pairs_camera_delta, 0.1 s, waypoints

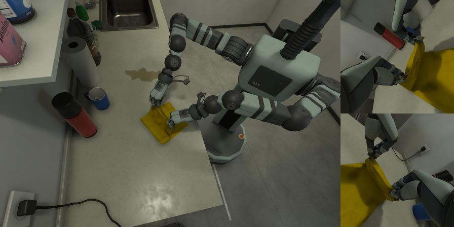R -57 -40 768, -16 60 79, -52 63 -58, 0, tips 13 30 106, 19 42 106, 3 42 107, -11 38 102. L 10 42 730, -31 50 81, 94 3 34, 0, tips 12 -32 106, 18 -43 106, 3 -43 107, -10 -38 103. Camera 755, 7 -49 -87

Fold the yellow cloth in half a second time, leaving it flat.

R: position x=-38 y=-1 z=-55 rotation rx=-5.9 ry=-2.6 rz=+2.8 grip=+1 thumb thumb_x=+1 thumb_y=+17 thumb_z=-6 index index_x=-2 index_y=-11 index_z=-4 middle middle_x=+1 middle_y=-6 middle_z=-3 ring ring_x=+0 ring_y=+1 ring_z=+0 | L: position x=-39 y=+4 z=-52 rotation rx=-1.8 ry=-11.0 rz=+6.1 thumb thumb_x=+2 thumb_y=-17 thumb_z=-6 index index_x=-1 index_y=+10 index_z=-4 middle middle_x=+2 middle_y=+7 middle_z=-3 ring ring_x=+0 ring_y=+0 ring_z=+0
